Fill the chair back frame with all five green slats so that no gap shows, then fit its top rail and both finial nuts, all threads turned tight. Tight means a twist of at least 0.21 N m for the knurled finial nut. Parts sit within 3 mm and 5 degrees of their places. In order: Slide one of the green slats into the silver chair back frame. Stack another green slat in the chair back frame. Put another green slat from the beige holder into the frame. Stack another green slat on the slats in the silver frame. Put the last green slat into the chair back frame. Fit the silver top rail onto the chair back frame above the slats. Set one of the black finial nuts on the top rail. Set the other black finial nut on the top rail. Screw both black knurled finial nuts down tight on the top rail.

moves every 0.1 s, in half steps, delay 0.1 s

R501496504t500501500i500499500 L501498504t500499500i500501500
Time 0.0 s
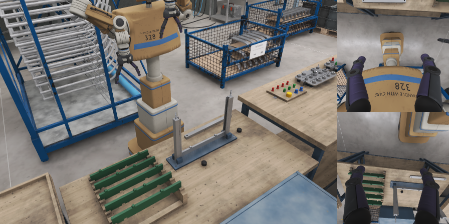C535 R434661573500600500580500559126t500426646i500574647e386564582 L499615621500600500419500441126t500575646i500426647e519546680

Rt500512500i500488500 L508498503500490500500t500488500i500512500
L522498499500474500500i500512500
R501498503t500510499i500490499 L529500496500464500500t500490500i500511500
Rt500507499i500490499 L532500495500462500500t500493500i500511500
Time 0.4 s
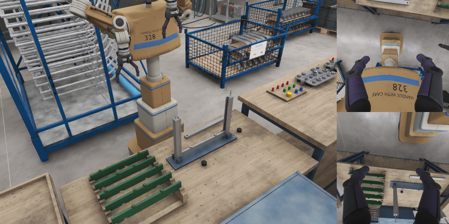C535 R434661574500600500581500559106t500438646i500561647e386564582 L502615620500600500430500429107t500562646i500439647e520546679

Rt500506500i500489500 L531500496498462499500t500494500i500511500
Rt500505500i500488500 L531500496498462499500t500495500i500511500
Rt500506500i500488500 L530498498500462500500t500494500i500511500
Rt500507500i500488500 L529498496500462500500t500493500i500511500
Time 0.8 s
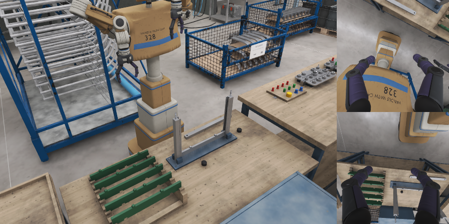C535 R434661573500600500581500559085t500446646i500547647e386564582 L509615618500600500453500412086t500555647i500452647e523547678

Rt500508500i500488500 L529500496500462500500t500492500i500511500
Rt500508500i500488500 L531500496501462498500t500492500i500511500
Rt500508500i500488500 L531500496501462498500t500492500i500512500
Rt500508500i500488500 L529500498498464499500t500492500i500512500
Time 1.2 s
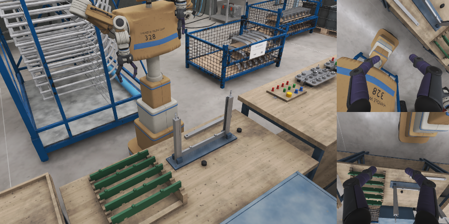C535 R434661573500600500581500559060t500456646i500533647e386564582 L515615616500600501480500402062t500544647i500465647e525549676

Rt500510500i500494500 L529500496498464499500t500493500i500512500
Rt500512500i500495500 L530500498500462500500t500489500i500506500
Rt500512500i500496500 L529500498500462500500t500488500i500504500
Ri500499500 L529500496500462500500t500487500
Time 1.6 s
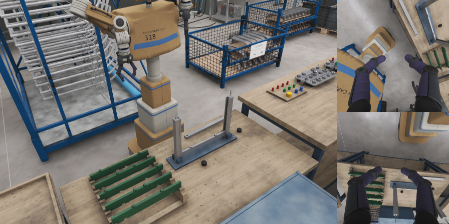C535 R434661573500600500581500559039t500470646i500525647e386564582 L522616615500600500509500400040t500532647i500475647e527550674

Rt500508498i500485496 L529500496500464500500t500496499i500509498
Rt500504500i500499500 L531500496501464498500t500488495i500521492
Rt500509498i500487496 L531498496499462497500t500498500i500499500e500504494
Rt500500501i500505502 L529500498498462499500e503502497
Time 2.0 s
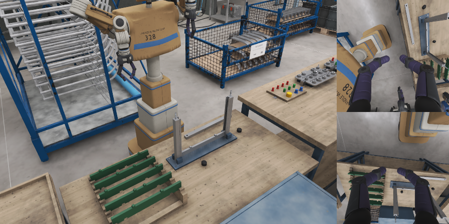C535 R434661573500600500581500559023t500478645i500518645e386564582 L528616613500600500536500407016t500520644i500488643e528552672

L530500498500462500500t500503502e503508492
L531500496500462500500
L522498497500472500500
hold
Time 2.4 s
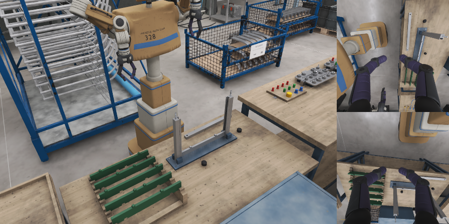C535 R434661573500600500581500559029t500476646i500522647e386564582 L534616611500600500559501419029t500523646i500478647e529553671

L502498505498498499500
hold
hold
hold
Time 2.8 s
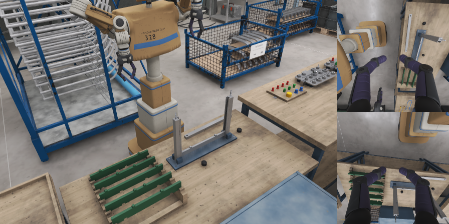C535 R434661573500600500581500559029t500476646i500522647e386564582 L535616611500600500559500419030t500523646i500477647e529553671

hold
hold
R500494506 L499498508
hold
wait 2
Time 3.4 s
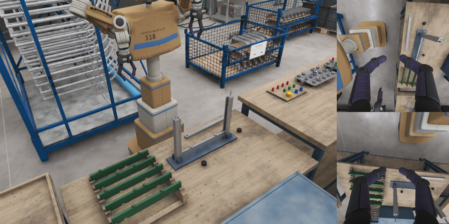C535 R434661574500600500581500559029t500476646i500522647e386564582 L534616612500600500559500419030t500523646i500477647e530553671

hold
R489484490502512490500
R478470477504522478500
R475472476508522473500
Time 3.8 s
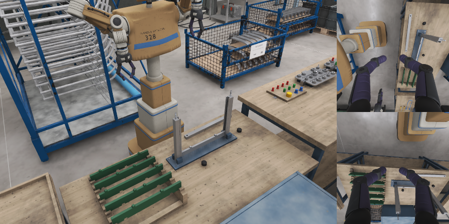C535 R432658571508600502585492552029t500476646i500522647e376568584 L535616612500600500559500419030t500523646i500477647e530553671

R477482477510520472500
R488490481511518470500
R497496486513514469500
R505500493513508469500
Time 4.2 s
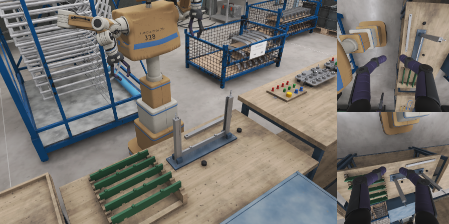C535 R429656566532594509586468539029t500476646i500522647e360584588 L534616612500600500559500419030t500523646i500477647e530553671

R511502498513504469500
R520502503514500467500e477588500
R530504506512498466500
R539504510512494466500
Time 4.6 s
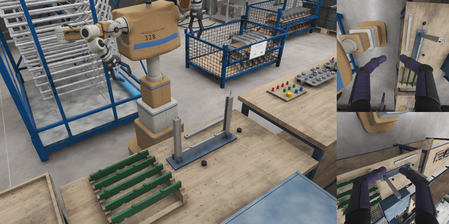C535 R434657566554582518575443534029t500476646i500522647e355606587 L534616612500600500559500419030t500523646i500477647e530553671

R546504514512490466500
R551502517512486468500
R555498518509484469500e518534485
R563492521509482469500
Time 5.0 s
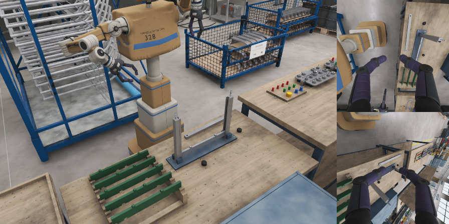C535 R445657569569565531556424534029t500476646i500522647e357617585 L534616612500600500559500419030t500523646i500477647e530553671

R570490525509478469500
R571486528506476472500
R572484530503474474500
R572480535503474475500
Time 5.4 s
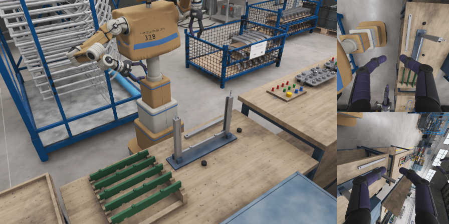C535 R461655574574547547532413537029t500476646i500522647e369629579 L534616612500600500559500419030t500523646i500477647e530553671

R575476540501472475500
R572474543500470477500
R569472544497468480500 L500498506
R565472545495468483500
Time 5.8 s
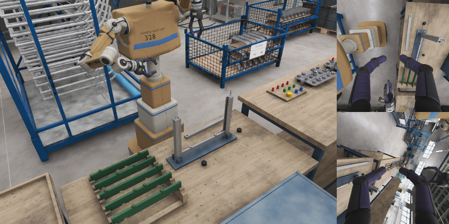C535 R476649583568535564507409541029t500476646i500522647e387635572 L534616612500600500559500419030t500523646i500477647e530553671

R561472548493468485500
R558472551490468488500
R556474552487468489500
R550474550486468491500
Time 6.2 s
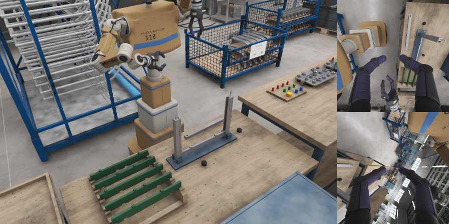C535 R489644594554533578487413547029t500476646i500522647e405631567 L534616612500600500559500419030t500523646i500477647e530553671

R544476548484468492500e573436482
R541478547481470493500e569430485
R535480545480470497500e572426494
R529484538477472498500e567424503
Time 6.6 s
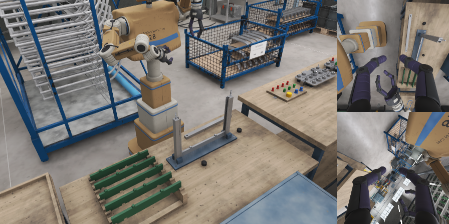C535 R497640603536541584471420552029t500476646i500522647e421617564 L534616612500600500559500419030t500523646i500477647e530553671

R528486536475472499500e567412509
R523488530472474501500e562410516
R522488523470476502500e558410521
R517488517468478501500e554408532
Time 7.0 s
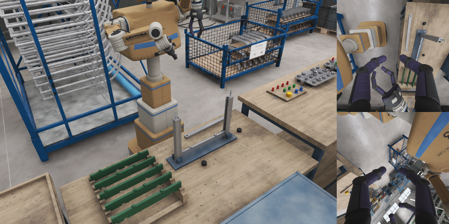C535 R502638609520557580460431560029t500476646i500522647e434599568 L534616612500600500559500419030t500523646i500477647e529553671

R515488512467480503500e549404541
R513488505467482503500e544410548
R511486498465484502500e542420554
R510482489463486502500e538424559
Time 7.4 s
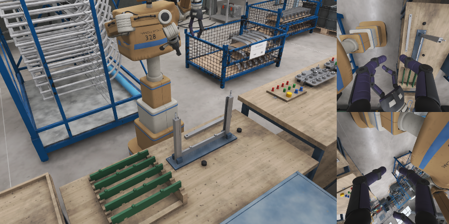C535 R505637609508575565451446568029t500476646i500522647e442580577 L534616612500600500559500419030t500523646i500477647e529553671

R509478486463488503500
R506476483465490502500
R507474481465490502500
R506468479465492502500
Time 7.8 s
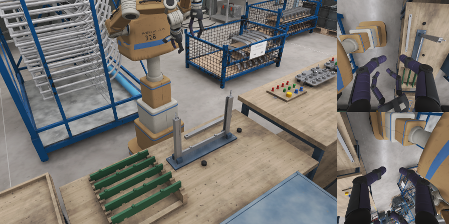C535 R506632604502590544446464576029t500476646i500522647e448567590 L534616612500600500559500419030t500523646i500477647e529553671

R504462476463492502500
R503456474461494501500
R503450474461494501500
R501444473460496500500
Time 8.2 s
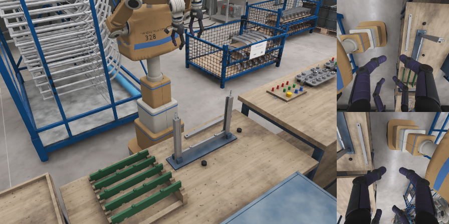C535 R508623597500598518442485580029t500476646i500522647e452557605 L535616612500600500559500419030t500523646i500477647e529553671

R501444475461496501500
R499462485476498502500
hold
R497500501498500499500
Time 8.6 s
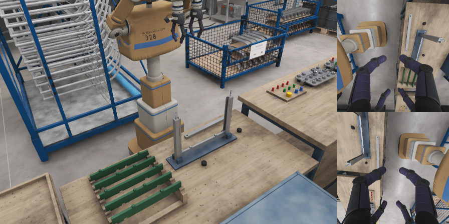C535 R508616592500600500440500580029t500476646i500522647e454553616 L535616612500600500559500419030t500523646i500477647e529553671

R497500501
hold
hold
R496506505 L498504506
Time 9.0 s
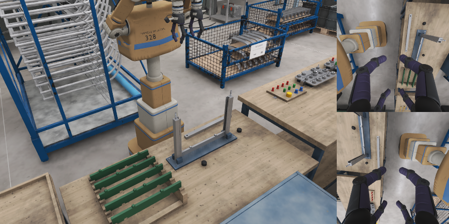C535 R508616592500600500441500580029t500476646i500522647e453553616 L535616612500600500559500419030t500523646i500477647e529553671

R497516503e501518498 L499516504e500516500
R497528501e501532503 L499528502e495530502
R497538501e501542503 L499538504e496540501
R497546503e499542496 L499546504e504542499
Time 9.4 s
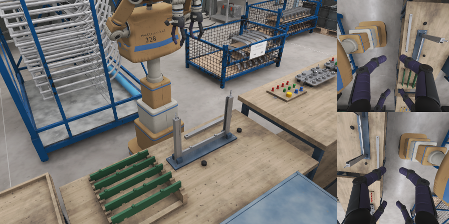C535 R508622592500600500441500580029t500476646i500522647e453558615 L535622612500600500559500419030t500523646i500477647e530558672

R497556503e498546489 L499556504500500500500e510546497
R499548504e500544494 L499548502e505544498
R499542502e503544499 L499542504e501544498
R497538503e502542501 L499536504e499542497
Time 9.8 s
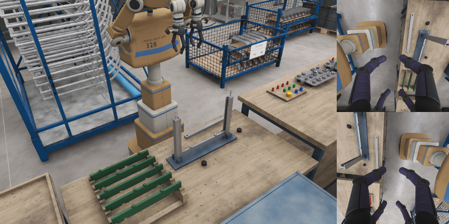C535 R508633592500600500441500580029t500476646i500522647e452567614 L535633612500600500559500419030t500523646i500477647e531567673

R497540503e503542499 L497538503e499544496
R497540501e503542497 L497540503e501544496
R497540501e503544497 L499542504e501544496
R499540504e503544499 L499542502e501544498
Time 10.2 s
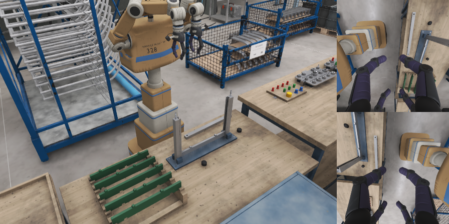C535 R508642592500600500440500580029t500476646i500522647e451576614 L535642612500600500559500419030t500523646i500477647e531576673

R499540504e503544499 L499538502e499544497
R497540503e503544497 L499540504e501544496
R497538501e504544499 L499538504e499544496
R497536501e502542501 L499536504e499542497
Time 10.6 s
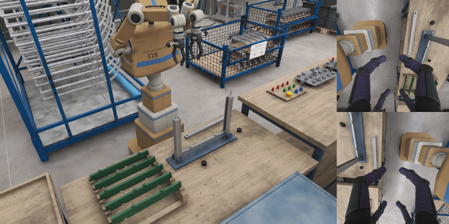C535 R508651592500600500441500580029t500476646i500522647e451585614 L535651612500600500559500419030t500523646i500477647e532585673

R497540503e503544499 L497540503e501544498
R497538503e503544499 L497538503e499544497
R499530502e504542506 L499530502e492542497
R499516502e504528506 L499516502e492528497
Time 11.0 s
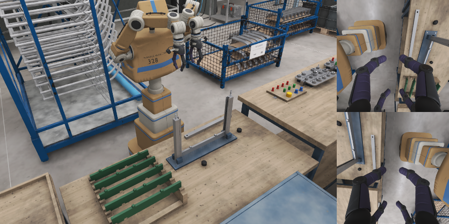C535 R508660592500600500441500580029t500476646i500522647e451593614 L535659612500600500559500419030t500523646i500477647e531593673

R497504503
hold
hold
hold
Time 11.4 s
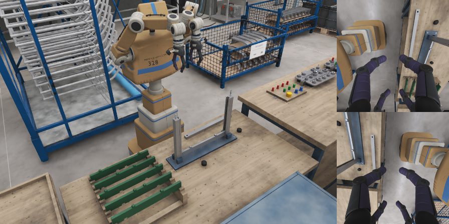C535 R508660592500600500441500580029t500476646i500522647e450594614 L535660612500600500559500419030t500523646i500477647e531595673

hold
E503499
E520491
E544479
L499498504 E561471
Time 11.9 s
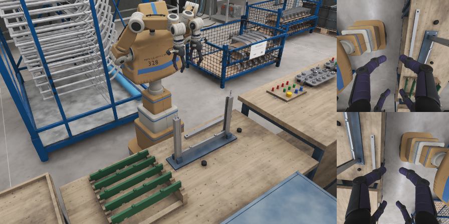C535 R508660592500600500441500580029t500476646i500522647e450594614 L535660612500600500559500419030t500523646i500477647e531595673

E558472
hold
hold
hold
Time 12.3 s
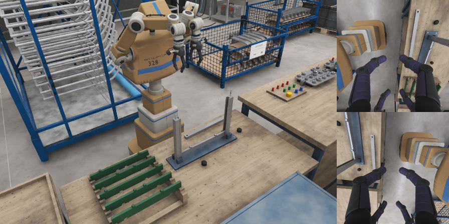C535 R508660592500600500441500580029t500476646i500522647e450595614 L535660612500600500559500419030t500523646i500477647e531594674

hold
hold
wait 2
B500499500
B502495500
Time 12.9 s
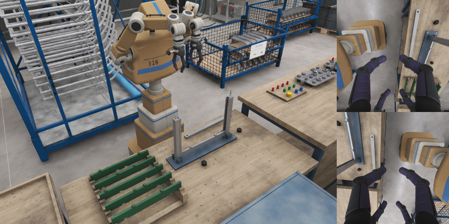C535 R508660592500600500441500580029t500476646i500522647e450595614 L535660612500600500559500419030t500523646i500477647e531594673

B506489499
B509483498
B511477498
B514470498
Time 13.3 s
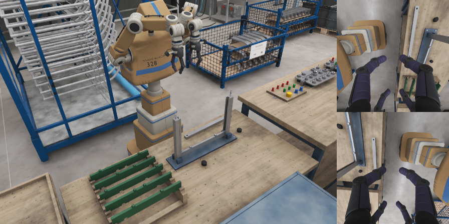C535 R504660585500600500441500581029t500476646i500522647e447595607 L531660605500600500559500419030t500523646i500477647e527595666

B518464497
B521458496
B523453496
B525448496
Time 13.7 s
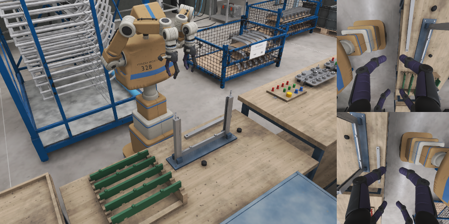C535 R494660567500600500442500581029t500476646i500522647e437595590 L521660587500600500558500419030t500523646i500477647e518595648

B526446495
B527443495
B529438495
B531436494
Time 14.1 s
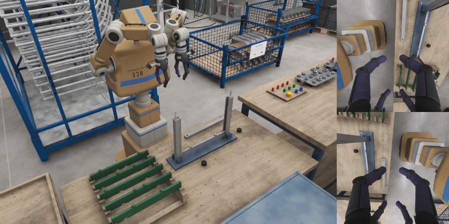C535 R480660543500600500443500582029t500476646i500522647e422595567 L507660562500600500557500418030t500523646i500477647e505594623

B532434494
B531436495
B532434495
B531436494
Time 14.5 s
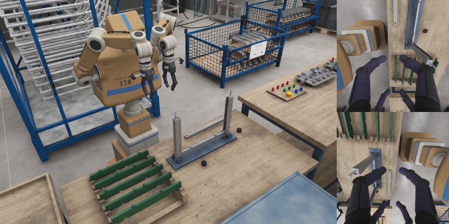C535 R462660514500600500444500583029t500476646i500522647e406595539 L490660533500600500555500417030t500523646i500477647e489594595

B530437494
B530437495
B529440495
B527444495
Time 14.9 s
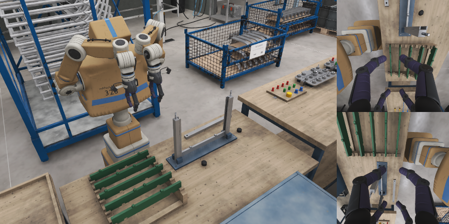C535 R445660488500600500446500584029t500476646i500522647e389594514 L473660506500600500554500416030t500523646i500477647e473594568

B525448496
B524451496
B521456496
B518462497
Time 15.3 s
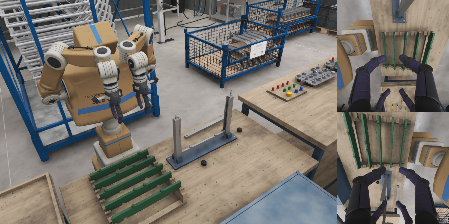C535 R432660468500600500447500585029t500476646i500522647e376594494 L460660486500600500553500415030t500523646i500477647e461594547

B516468497
B513474498
B510480498
R501498505 B507486499
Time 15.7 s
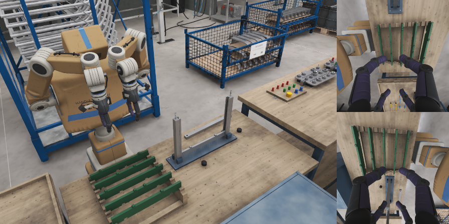C535 R424660456500600500447500585029t500476646i500522647e369594483 L453660474500600500552500415030t500523646i500477647e454594536

B503493499
hold
hold
hold
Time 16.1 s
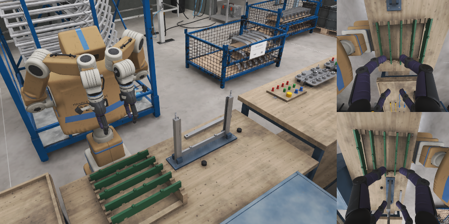C535 R423660455500600500447500585029t500476646i500522647e368594482 L451660473500600500552500415030t500523646i500477647e453594534

hold
hold
hold
hold
R509538482504500493500 L512538484496500507500
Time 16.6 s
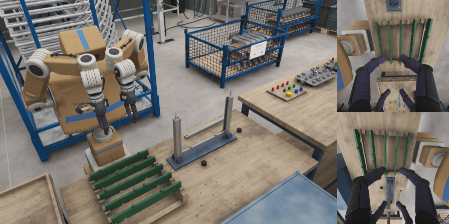C535 R423660455500600500447500585029t500476646i500522647e368595482 L451660472500600500552500415030t500523646i500477647e453594534

R518580462507500488500 L523580465493500512500
R525600450508500486500 L530600453492500514500
R526598453509500485500 L529598455489500514500
R523594458507500484500 L526594460489500514500
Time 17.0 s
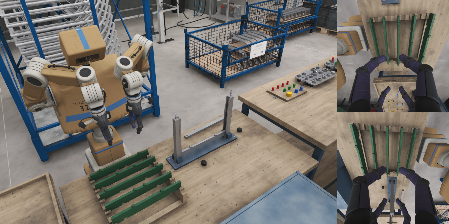C535 R428677447508600506447499585029t500476646i500522647e367605465 L457677464491600496552501415030t500523646i500477647e469605527

R521594457507500484500 L525594461489500514500
R520598454507500484500 L527598458489500514500
R524600452507500484500 L529598455489500514500
R524600452507500484500 L529598455489498514500
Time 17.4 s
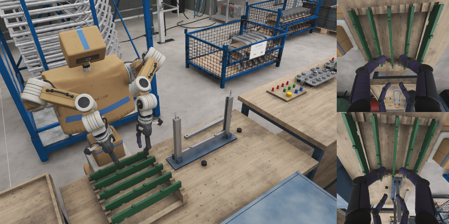C535 R434698437518598512447499585029t500476646i500522647e368620453 L462698455481597489552501415030t500523646i500477647e478620520

R523598453507500484500 L528598456489498514500
R523598453507502484500 L528598456489500514500
R521590457507502484500 L526590460488500512500
R512556477503500488500 L516556477491500507500
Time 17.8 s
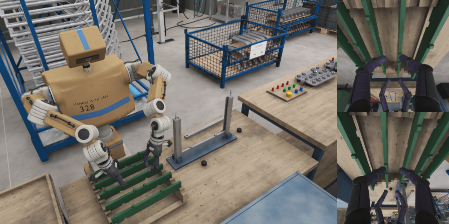C535 R440719427528594519447499585029t500476646i500522647e372639448 L469719445470594483552501415030t500523646i500477647e481639514

R502520492
L498498503
hold
R496498502
